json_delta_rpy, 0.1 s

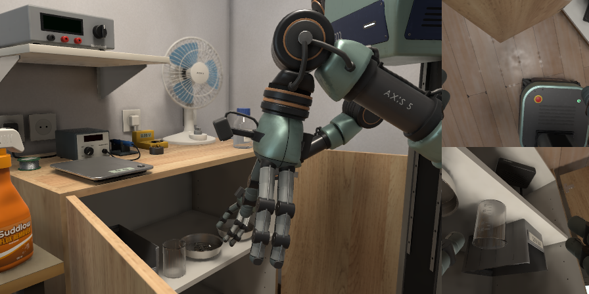R 343 -302 594, 61 9 -78, -16 99 -1, 101, tips 0 -60 146, 12 59 147, -12 59 147. L 363 268 831, 21 0 -98, 0 -100 0, 126, tips 0 75 145, 12 -74 147, -12 -74 147. Camera 448 708 1005, -9 -98 -16, -100 9 1

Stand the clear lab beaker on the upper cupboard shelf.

{"done": true}
